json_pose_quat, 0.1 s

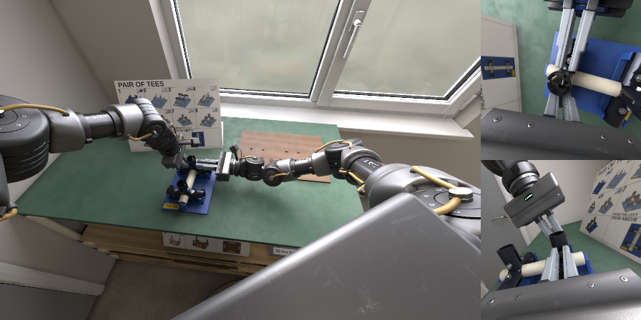R 592 -83 84, 52 85 0, 85 -52 -4, 9. L 620 -34 83, 17 -21 -96, -82 51 -26, 8. Base. Camera 120 -32 655, 57 -27 -77, -43 -90 0
{"right": {"position": [0.592, -0.083, 0.084], "rotation": [0.357, -0.625, -0.332, -0.610], "gripper": 0.009}, "left": {"position": [0.620, -0.034, 0.083], "rotation": [0.027, -0.476, 0.869, -0.133], "gripper": 0.008}, "base": [0.000, 0.000, 0.000]}

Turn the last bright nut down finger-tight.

{"right": {"position": [0.593, -0.085, 0.082], "rotation": [0.473, -0.678, -0.200, -0.526], "gripper": 0.015}, "left": {"position": [0.619, -0.035, 0.084], "rotation": [0.027, -0.476, 0.869, -0.134], "gripper": 0.000}}
